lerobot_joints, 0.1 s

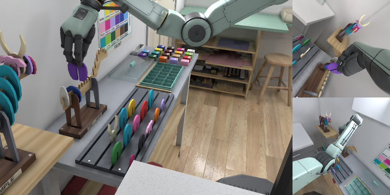R joints -12 50 72 34 -95 -64, 752 265 245, 20 2 -98, 11 99 5, 1, tips 19 45 148, 31 65 150, 8 65 150, -14 52 67. Torso joints 659. Base. Camera 343 1002 580, 21 -84 -50, -97 -26 3
{"j1.pos": -12.1, "j2.pos": 49.7, "j3.pos": 71.5, "j4.pos": 33.9, "j5.pos": -95.2, "j6.pos": -64.1, "grip.pos": 1, "thumb_x.pos": 19.4, "thumb_y.pos": 44.7, "thumb_z.pos": 148.4, "index_x.pos": 31.1, "index_y.pos": 65.0, "index_z.pos": 149.9, "middle_x.pos": 7.9, "middle_y.pos": 65.4, "middle_z.pos": 150.3, "ring_x.pos": -14.2, "ring_y.pos": 52.1, "ring_z.pos": 66.9, "t1.pos": 659.4, "forward.pos": 0.0, "left.pos": 0.0, "turn_left.pos": 0.0}

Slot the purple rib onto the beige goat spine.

{"j1.pos": -11.2, "j2.pos": 49.8, "j3.pos": 68.3, "j4.pos": 34.8, "j5.pos": -94.0, "j6.pos": -68.1, "grip.pos": 0, "thumb_x.pos": 20.6, "thumb_y.pos": 54.7, "thumb_z.pos": 145.5, "index_x.pos": 29.9, "index_y.pos": 59.7, "index_z.pos": 148.3, "middle_x.pos": 7.5, "middle_y.pos": 60.2, "middle_z.pos": 148.0, "ring_x.pos": -14.3, "ring_y.pos": 52.2, "ring_z.pos": 67.0, "t1.pos": 659.4, "forward.pos": 0.1, "left.pos": 0.0, "turn_left.pos": 0.0}
